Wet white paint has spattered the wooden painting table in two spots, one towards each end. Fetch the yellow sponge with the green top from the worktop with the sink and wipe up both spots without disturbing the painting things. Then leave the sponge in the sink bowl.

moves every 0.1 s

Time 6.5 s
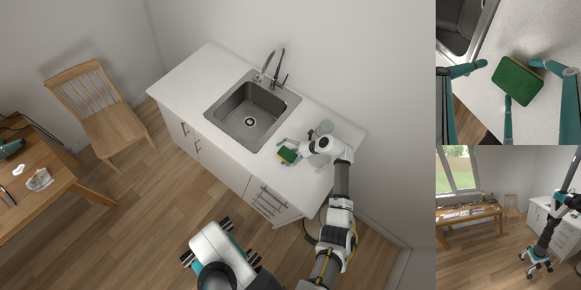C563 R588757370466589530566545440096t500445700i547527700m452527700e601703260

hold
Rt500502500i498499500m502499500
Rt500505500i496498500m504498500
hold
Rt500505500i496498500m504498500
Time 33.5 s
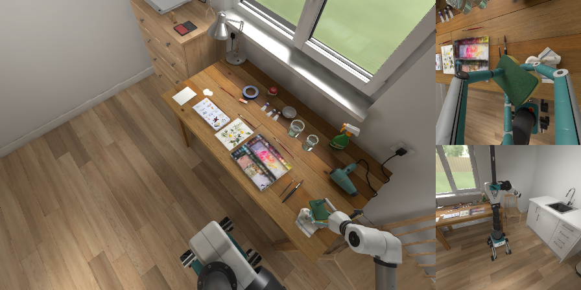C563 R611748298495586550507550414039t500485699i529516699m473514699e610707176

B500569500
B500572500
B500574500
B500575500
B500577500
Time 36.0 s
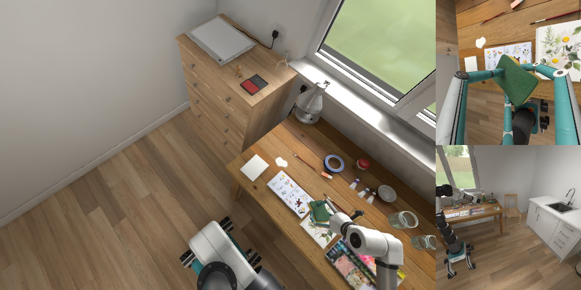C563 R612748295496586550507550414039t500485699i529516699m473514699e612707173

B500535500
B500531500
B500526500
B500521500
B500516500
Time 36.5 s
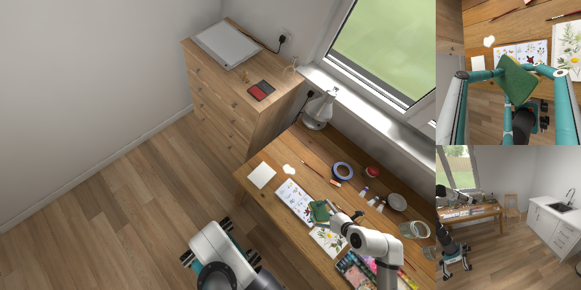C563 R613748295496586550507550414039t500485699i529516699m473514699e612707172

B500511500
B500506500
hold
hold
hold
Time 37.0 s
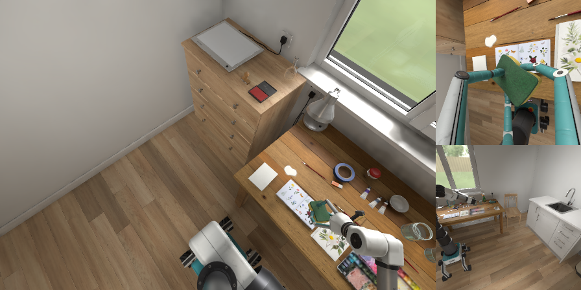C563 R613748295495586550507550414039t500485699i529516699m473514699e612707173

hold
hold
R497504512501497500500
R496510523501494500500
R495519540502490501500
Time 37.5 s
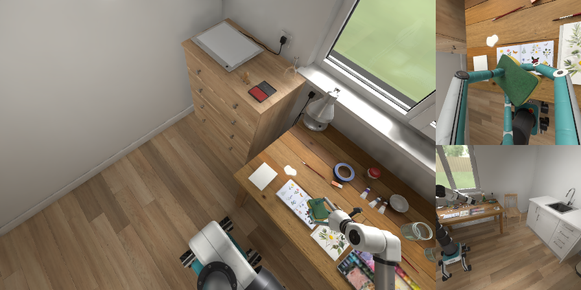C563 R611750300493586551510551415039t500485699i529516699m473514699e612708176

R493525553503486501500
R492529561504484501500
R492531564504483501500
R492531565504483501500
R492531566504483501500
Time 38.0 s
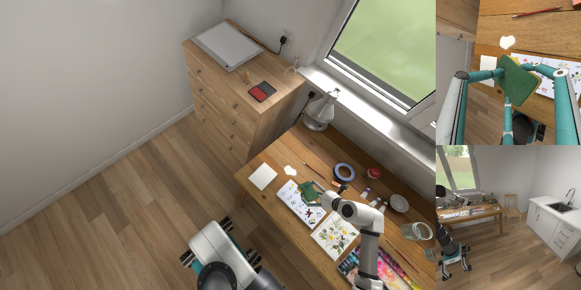C563 R608761324480583551527555421039t500485699i529516699m473514699e611716197

R492531565505483501500
R493531565505483501500
R493531565505483501500
R492533564505482501500
R493534561505482500500
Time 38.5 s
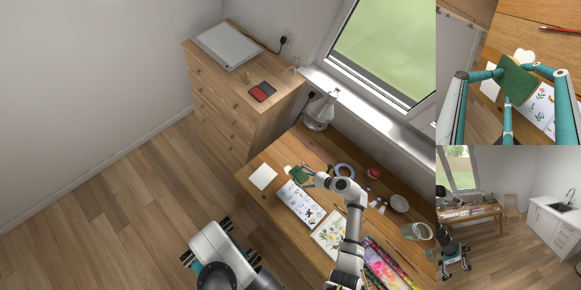C563 R606773347467580550542560432039t500485699i529516699m473514699e607719224

R493538555504484500500
R494542543503489500500
R495546530
R496544517501498499500
R498539507
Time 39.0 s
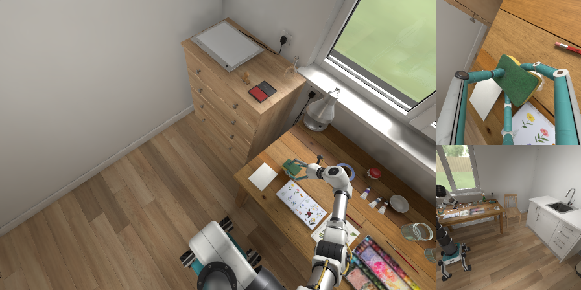C563 R604791363458578547551563441039t500485699i529516699m473514699e599716248

R499530502
R499522499
R499512500
R499506499
hold
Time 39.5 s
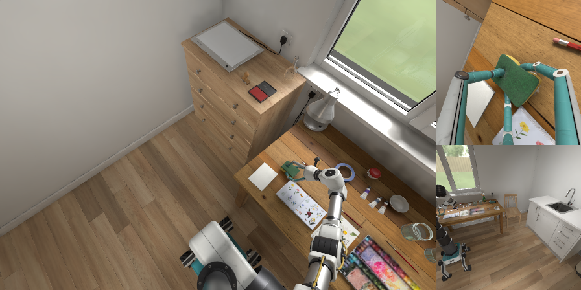C563 R604798363459578548551563442039t500485699i529516699m473514699e596716252

hold
hold
hold
R498501500
R498502500
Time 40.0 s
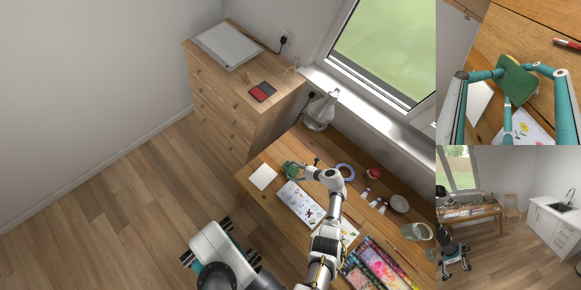C563 R604798363459578548551563442039t500485699i529515699m473514699e596716252

R498503500
R498504500
R497504500
R494503501
R492502500
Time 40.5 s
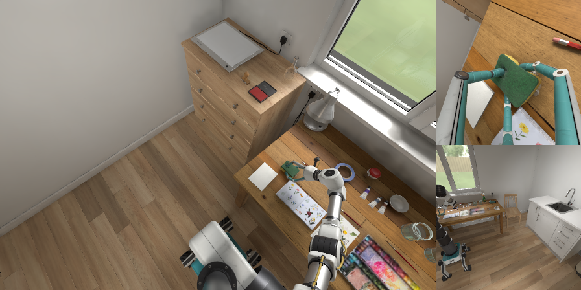C563 R604799364459578548551563442039t500485698i529515699m473513699e595716253

R489502499
R492503498
R496503498
R502503497
R507503496
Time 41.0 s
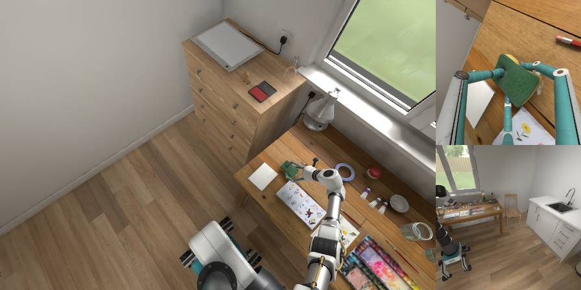C563 R603799364459578548551563442039t500485698i529514699m474513699e595717251

R510502494
R512502492
R513503493
R514503496
R510503502
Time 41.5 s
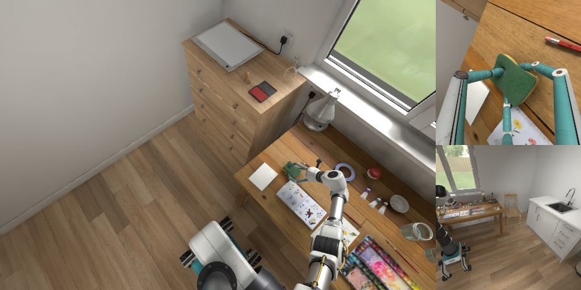C563 R607799362458577548551563442039t500483699i528513699m473512699e597715252

R504503508
R497503512
R490503512
R484503508
R479503502
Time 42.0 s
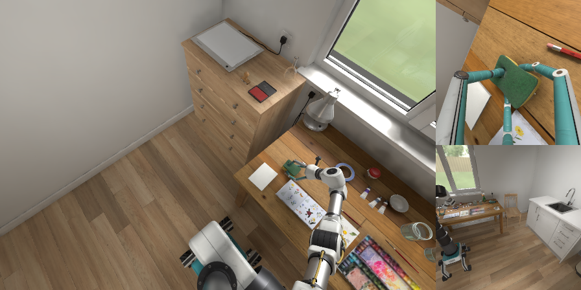C563 R607799366459578548551563442038t500484698i527514698m473513699e595712258

R477503495
R476503489
R481503489
hold
R498503496
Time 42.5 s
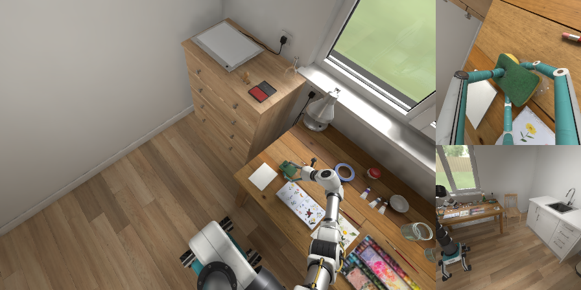C563 R600799364460578548551563442038t500484698i530514699m475513698e595718250

R507504499
R513504498
R517504495
R520503490
R521503487
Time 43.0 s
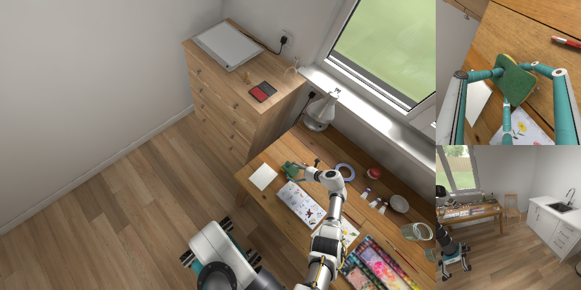C563 R606799362458577548551563442038t500483699i527512699m473511699e596716252

R521503488
R519503492
R515503500
R509503509
R502503515
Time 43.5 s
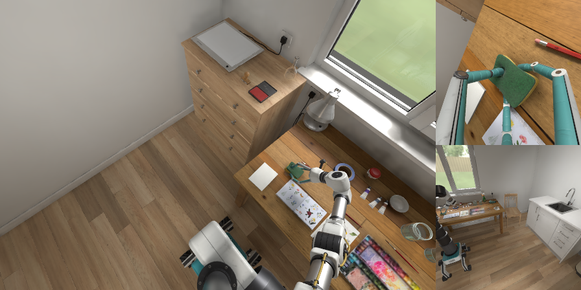C563 R611799361458577548551564442038t500483699i526512698m472511699e598712255

R494503518
R487503516m509500499
R481502513
R477503506
R474503500
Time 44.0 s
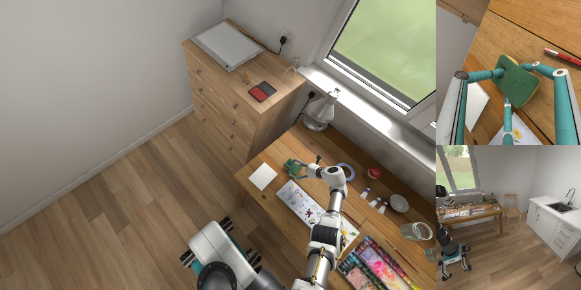C563 R607799367459578548551563442038t500485698i528514699m474513698e594709262

R475503493
R476503488
R479503485
R481503485
R489503490
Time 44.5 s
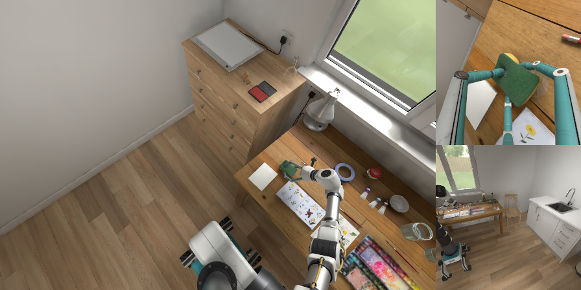C563 R600799364460578548551563442038t500484698i530514699m476513698e595718250

R501504496
R510504499
R516504498
R518503494
R520503490
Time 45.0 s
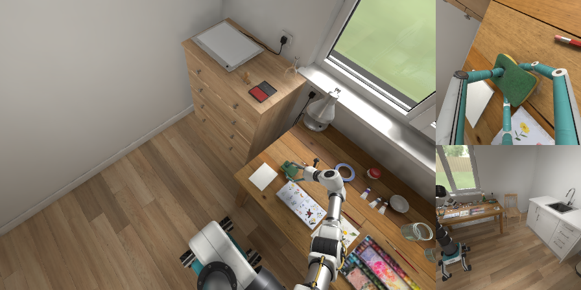C563 R604799363458577548551563442038t500483699i527512699m473511699e596716251

R517503489
hold
hold
hold
hold
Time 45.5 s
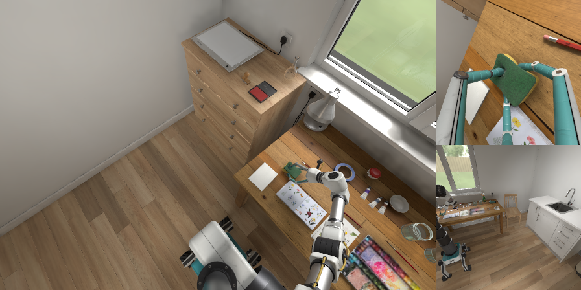C563 R608799361458577548551564442038t500483699i528512699m473511699e598715251

hold
R500489498
R501476497
R501456496
R500440495
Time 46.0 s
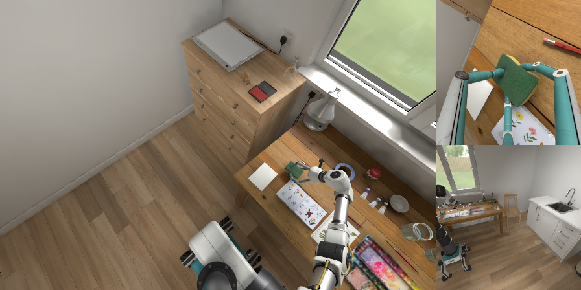C563 R608792360459578548551563441039t500485699i529516699m474514699e600715247

R500431487
R500431477499502500500
R501437464498508500500
R500445453497515499500e523500436
R500452444496518499500
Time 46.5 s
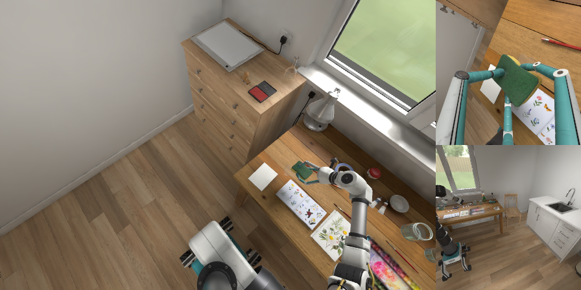C563 R609767349465579550546561435039t500485699i529516699m474514699e610713229

R500457438496519499500
R500459436496519499500
R501460435496518500500
R500460435496518500500
R501460436495518499500
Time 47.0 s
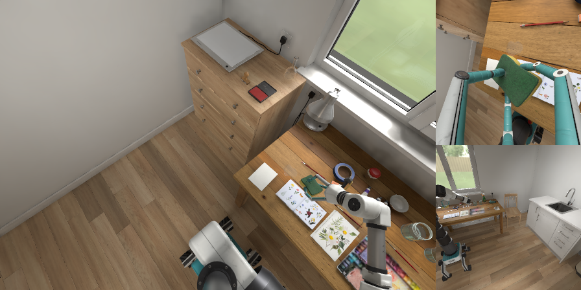C563 R611751324480582553528557422039t500485699i529516699m474514699e616710201

R501461436495518499500
R501461437495517499500
R501465442496516499500
R500469450497514499500
R499476462497511500500
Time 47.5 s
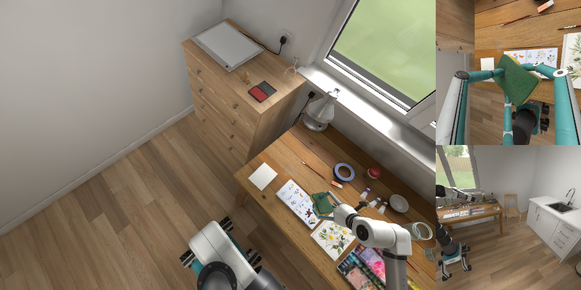C563 R613738301494585552510552415039t500485699i529516699m474514699e618700180

R500482473498507500500
R499489484498504500500
hold
hold
hold
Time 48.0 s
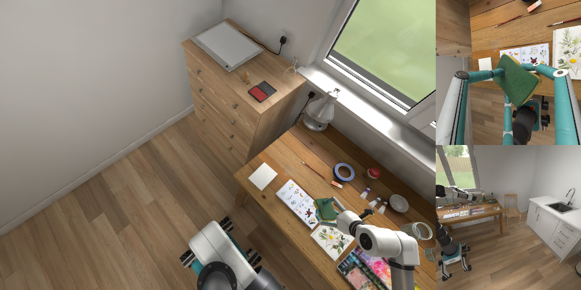C563 R613735296497586551506551414039t500485699i529516699m474514699e618696174

hold
R496505510500499500500
R494513520501498501500
R491523534502497501500
R489531545503497500500
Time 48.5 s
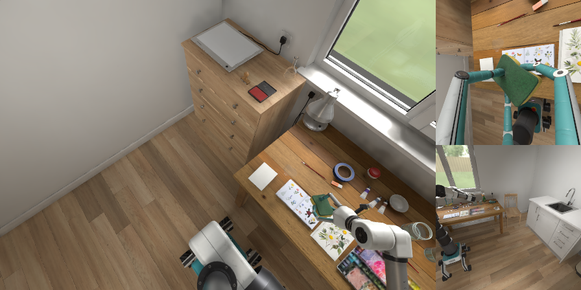C563 R612738300495586551507551414039t500485699i529516699m474514699e618699178

R486535551504496500500
R485537554504496500500
R485538555504496500500
R486538555504496500500
R486538555504496500500
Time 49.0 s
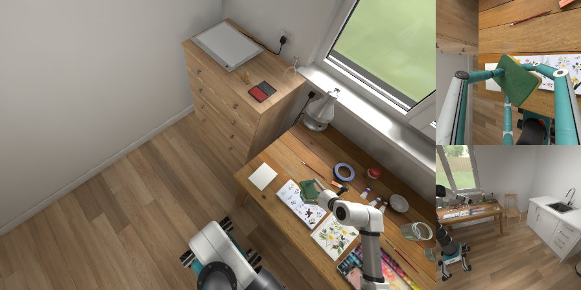C563 R606754323491583555512556418039t500485699i529516699m474514699e615710195

R485538554504496500500e483526542
R485538554504496500500
R485539554504496500500
R486539555504496500500
R486540554504496500500
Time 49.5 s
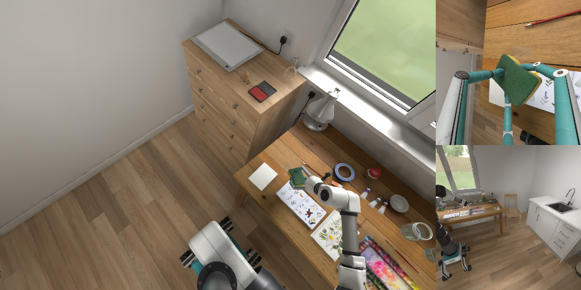C563 R601770345487580558516560421039t500485699i529516699m474514699e608719212

R486542551504496500500
R487545546504496500500
R490548536
R493548524
R496544513
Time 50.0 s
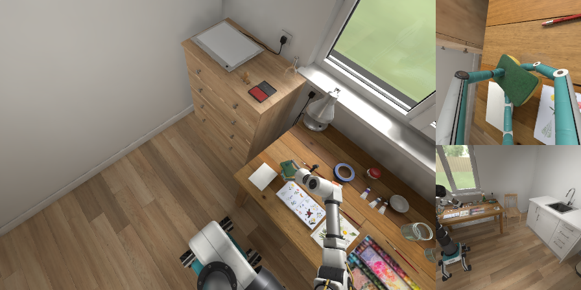C563 R597788360483578560519563424039t500485699i529516699m474514699e600724227

R497538505
R498530501
R498521500
R499512500
hold
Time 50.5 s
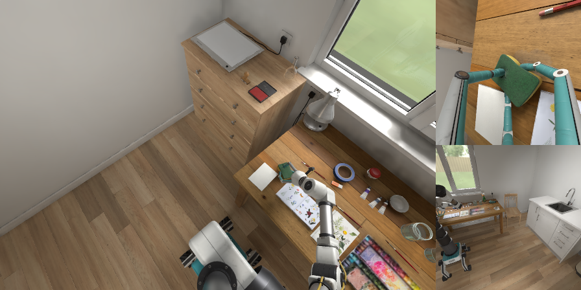C563 R597798361484578561519563425039t500485698i529516699m474514699e596727230

hold
hold
hold
hold
hold
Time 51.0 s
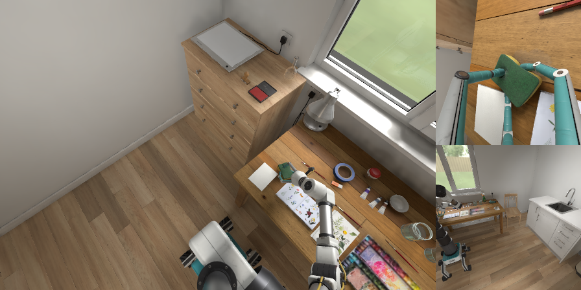C563 R598798362484578561519563425039t500485698i529516699m474514699e596727230

R498502500
R499503500
R501504500
R502504502
R502504504
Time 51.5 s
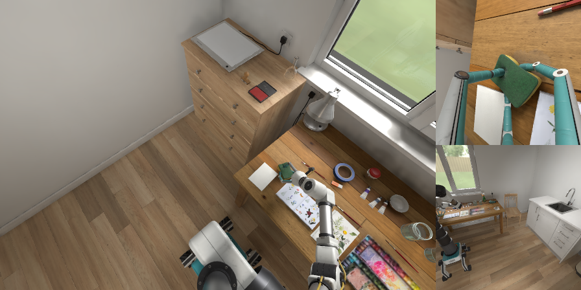C563 R598799362484577561519563425038t500485698i528515699m473513699e596727231

R499503506
R496503506
R495503502
R497503497
R501503496
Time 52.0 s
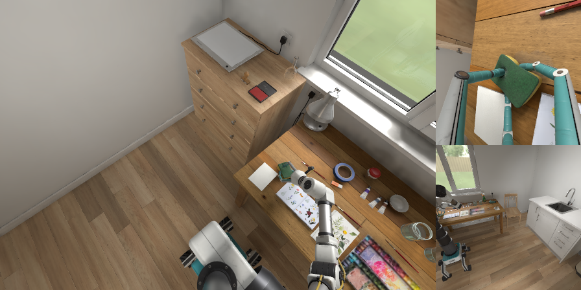C563 R598799363484577561519563425038t500485698i529514699m474513699e596727232

R506503498
R504503502
R500503506
R496503504
R494503500
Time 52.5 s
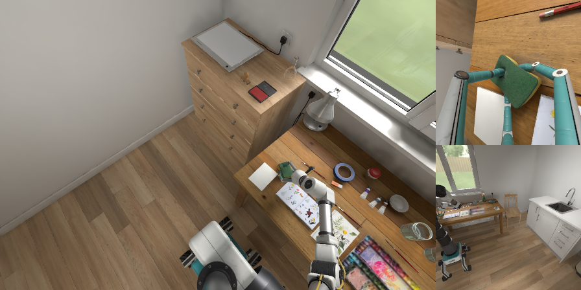C563 R599799364484577561519563425037t500485698i527514699m473513699e596727233

R497503496
R503503495
R506503496
hold
hold
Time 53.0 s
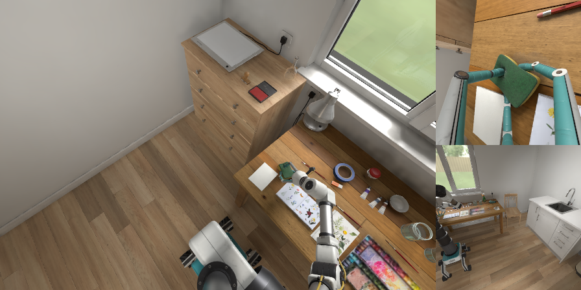C563 R599799362484577561519563425037t500484699i527513699m473512699e596727231

hold
hold
R500490499
R501478498
R501460499
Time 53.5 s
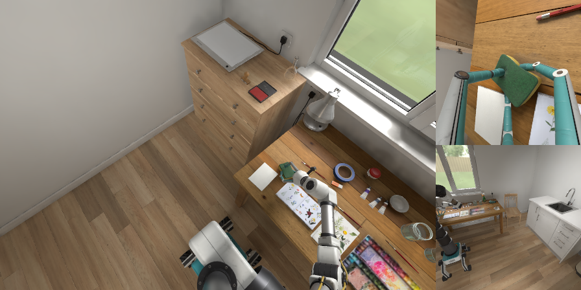C563 R600796361484578561519563425039t500485698i529516699m474514699e597726230

R500445498
R501437492
R501436484
R504440472499502499500
R506446462497503499500
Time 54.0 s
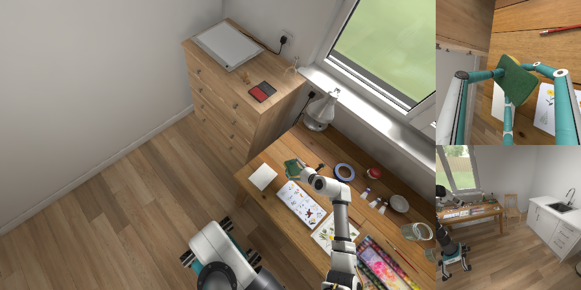C563 R601773356485578561518563424039t500485698i529516699m474514699e605720224

R508452453496504499500
R509459448496504500500e519486458
R509463445496504500500e516486455
R509465443496504500500e514485453
R510465443496504499500
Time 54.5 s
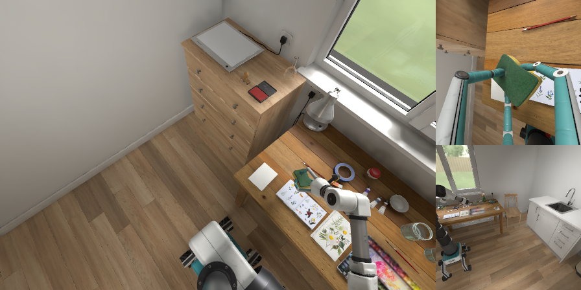C563 R605757335490581558514559420039t500485698i529516699m474514699e613715207

R510465443496505499500
R510465443496504499500
R510465443496504500500
R510465443495504500500
R509466444495504500500
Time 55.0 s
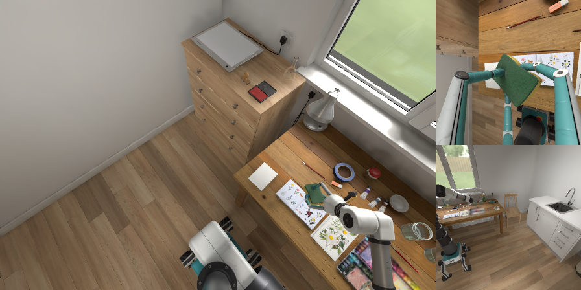C563 R610744312494584554509555417039t500485698i529516699m474514699e617705189

R508469449496504499500
R506473456497503499500
R505479466497503500500
R503484476
R501490486
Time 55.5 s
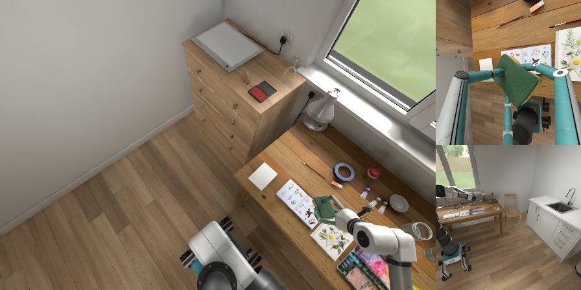C563 R612736298497586551506551414039t500485698i529516699m474514699e619696175

hold
hold
hold
hold
B500499500
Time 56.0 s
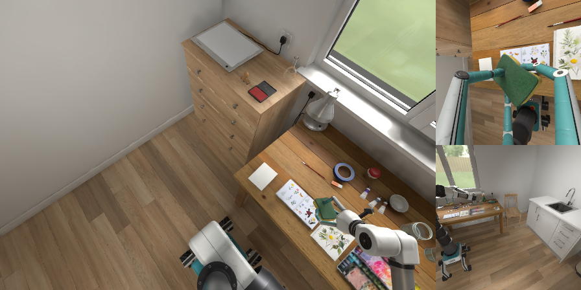C563 R613734296497586551506551414039t500485698i529516699m474514699e619695174

B500495499
B501490497
B502484494
B502479492
B502473491
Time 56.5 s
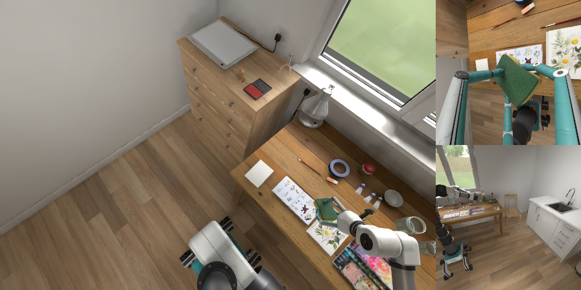C563 R614734295497586551506551414039t500485698i529516699m474514699e619695173

B502468489
B502463487
B503459486
B503455484
B503450482
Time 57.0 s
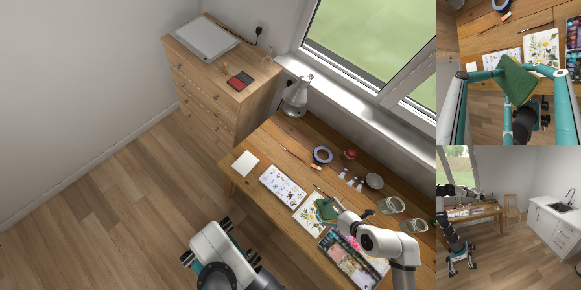C563 R614734295497586551506551414039t500485698i529516699m474514699e620695171

B503446481
B504442480
B504439479
B504436477
B504433476
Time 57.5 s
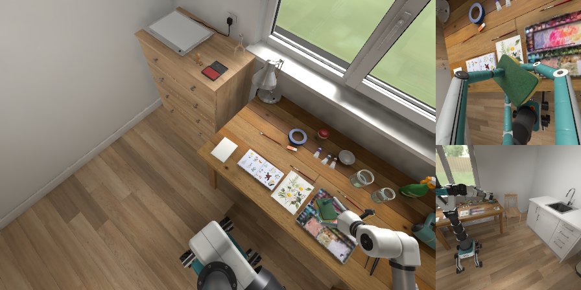C563 R614735295496586551506551414039t500485698i529516699m474514699e617695175

B504431476
B504429476
B504428475
B505427474
B505426474
